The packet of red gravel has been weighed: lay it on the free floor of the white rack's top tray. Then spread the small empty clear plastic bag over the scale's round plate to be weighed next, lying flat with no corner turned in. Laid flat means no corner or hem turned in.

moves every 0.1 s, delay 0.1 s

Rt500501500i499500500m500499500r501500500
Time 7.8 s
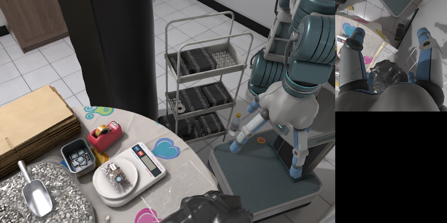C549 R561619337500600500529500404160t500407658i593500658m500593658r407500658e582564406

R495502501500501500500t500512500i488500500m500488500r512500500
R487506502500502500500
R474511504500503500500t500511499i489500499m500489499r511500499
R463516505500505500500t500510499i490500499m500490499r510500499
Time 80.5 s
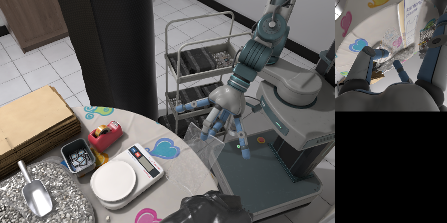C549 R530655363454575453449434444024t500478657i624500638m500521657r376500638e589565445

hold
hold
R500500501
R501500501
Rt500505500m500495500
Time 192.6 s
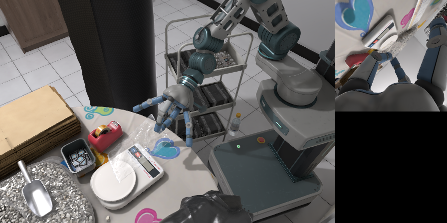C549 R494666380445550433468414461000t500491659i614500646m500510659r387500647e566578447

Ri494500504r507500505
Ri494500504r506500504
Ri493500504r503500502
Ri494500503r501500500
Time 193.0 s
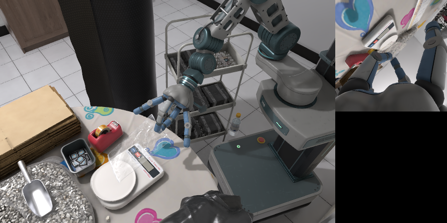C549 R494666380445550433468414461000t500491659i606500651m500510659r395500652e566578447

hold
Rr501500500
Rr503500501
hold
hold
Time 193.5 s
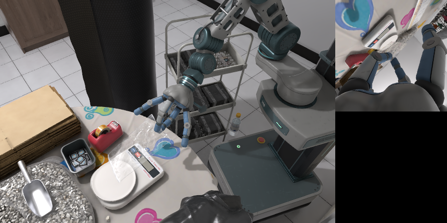C549 R494666380445550433468414461000t500491659i602500653m500510659r398500653e566578447

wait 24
R497501497500499500500
R493503493500498500500
R491504491500498500500e493509497
R491504490500498500500e493509496
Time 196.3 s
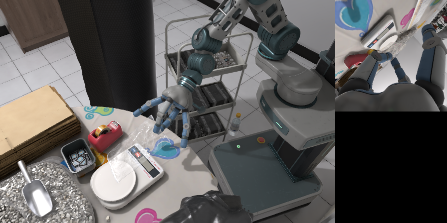C549 R491668378446550432469414460000t500492659i602500653m500510660r398500653e564580446

R490504489499498501500e488509494
R487507487500497500500
R486509487500497500500
R487508488500497500500
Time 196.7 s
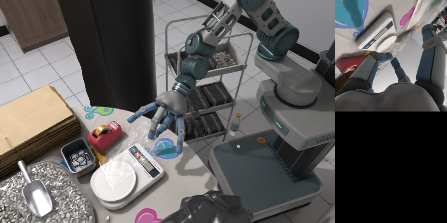C549 R487670373449550430470414460000t500492659i602500653m500510660r398500653e558584443

R488510488
R488511488500499500500
R489512489
R490511490500499500500
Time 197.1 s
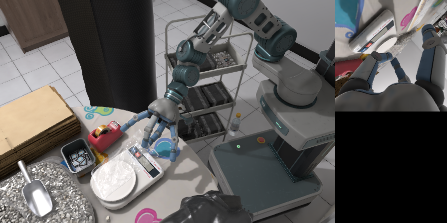C549 R482675367451550429471413459000t500492659i602500653m500510660r398500653e552589439

R492510492
R494508494500499500500
R495507496
R496506496
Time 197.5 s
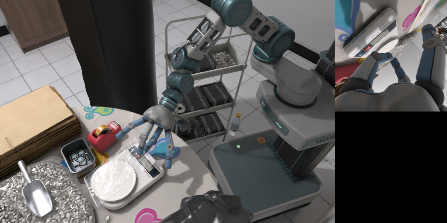C549 R479678365452550428472413459000t500492659i602500653m500510660r398500653e548592437

R498503497
hold
hold
hold
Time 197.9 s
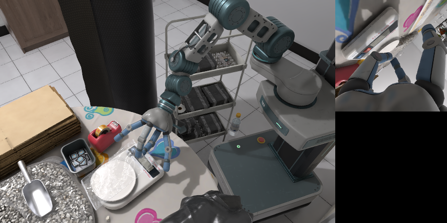C549 R478679364452550428472413459000t500492659i602500653m500510660r398500653e547593436

hold
R500500500
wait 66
R499504499
R498508498
R498509497
R498507498
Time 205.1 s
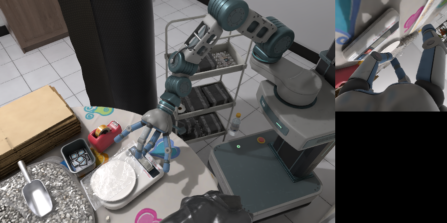C549 R478682363452550428472414459000t500492659i602500653m500510660r398500653e545595435

R499505499t500504497i506500497m500492495r494500497
Rt500496498i514500491m500501497r488500493
Rt500491499i520500486m500508498r482500488
Rt500490500i516500488m500510499
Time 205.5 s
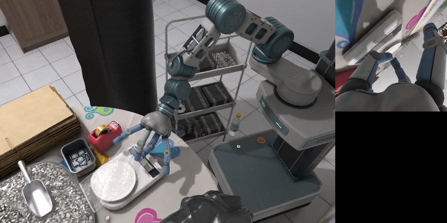C549 R477683363452550428472413459004t500488657i614500646m500511657r387500647e545596435

Rm500508500r489500492
Ri503500497r494500495
Ri502500499m500501500
hold
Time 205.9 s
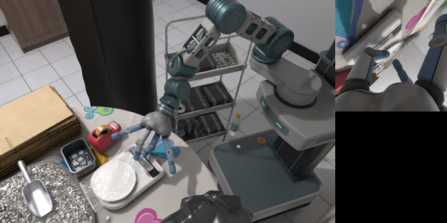C549 R477683363452550428472413459019t500481658i623500639m500519657r377500639e545596435

R499501499r499500499
R499502498
R498502498
R498501498501500500500t500498500m500502500
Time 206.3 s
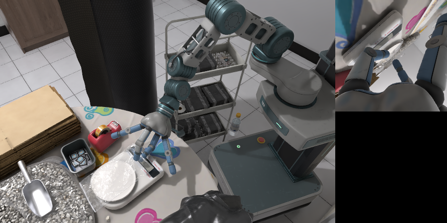C549 R477684362452550428472413459019t500481658i624500638m500519657r376500638e544596434

R499500497505499497500
R499498496509499494500t500496500m500505500
R499497497512500492500
R499498497513501491500t500495500m500505500
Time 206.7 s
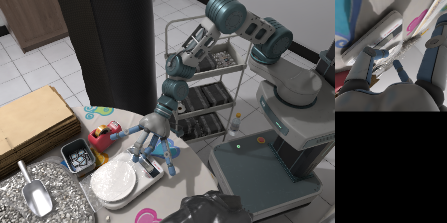C549 R476684361456561434466421449026t500477658i624500638m500523657r376500638e545592432

R499498497513501491500
R499498496513500492500t500495500m500505500
R498498496513500492500
R498500496513500492500t500496500m500505500
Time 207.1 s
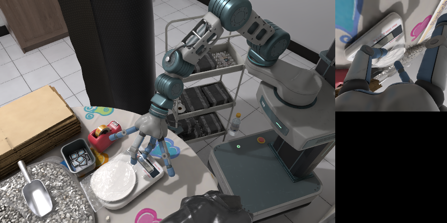C549 R476683360463575445458434437035t500473658i624500638m500527657r376500638e545588426

R498500496512500492500
R498501497512500492500t500495500m500505500
R498501496513500491500
R498502496513500491500t500495500m500505500
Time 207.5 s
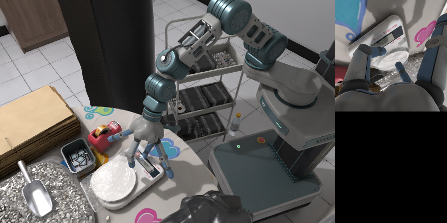C549 R476684359473587460451452427045t500468658i624500638m500532657r376500638e543589419

R498502495513500492500
R498502496513500492500t500496500m500505500
R499503496513500492500
R500503497512501493500
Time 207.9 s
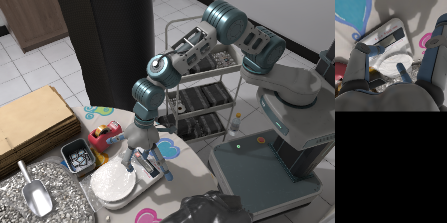C549 R475685358485596477447472420055t500463658i624500638m500537657r376500638e538592409

R503502501507501495500
R506501504503500498500
R508500507
R509500506
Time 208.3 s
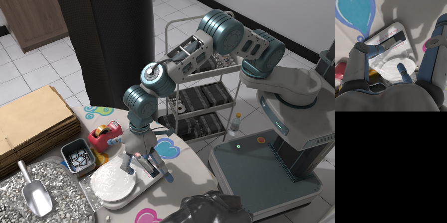C549 R477686359490598486445483418058t500462658i624500638m500539657r376500638e538593407

R507500505
R505500505
hold
hold
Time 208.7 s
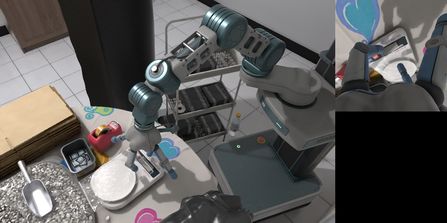C549 R480686361490598486445483418058t500462658i624500638m500539657r376500638e539591409

hold
R501491501
R502482502
R505475503e509491509
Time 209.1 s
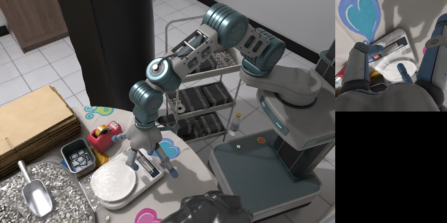C549 R480682362490598486445482418058t500462658i624500638m500539657r376500638e540589409

R507474505t500494500m500505500
R510471509t500489500m500511500
R514471512
R521468516
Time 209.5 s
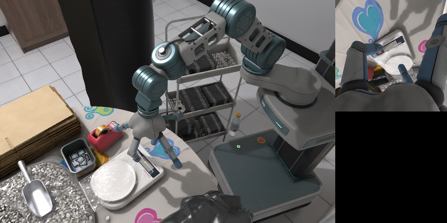C549 R485669366490598486445482418077t500452658i624500638m500548658r376500638e546583415

R525466520
R527466521
R525469519
R519476515
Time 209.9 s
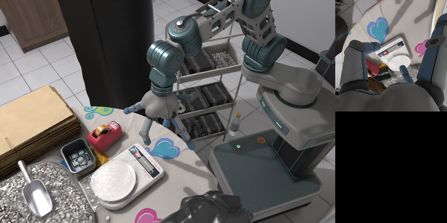C549 R495657373489598485445482418080t500451658i624500638m500549658r376500638e557574424

R513483510
R507492505
R502497502
hold
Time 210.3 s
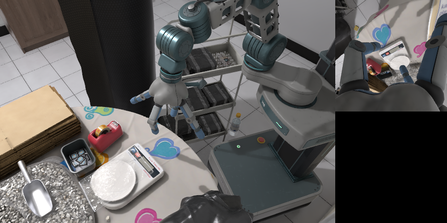C549 R498652376490598486445482418080t500451658i624500638m500549658r376500638e561572428

hold
hold
hold
hold
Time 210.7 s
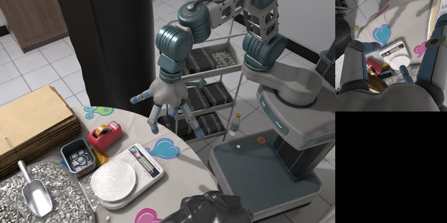C549 R498652376490598486445483418080t500451658i624500638m500549658r376500638e561572428

hold
hold
hold
hold
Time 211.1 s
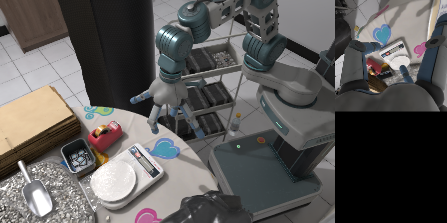C549 R498652376490598486445483418080t500451658i624500638m500549658r376500638e561572428

done
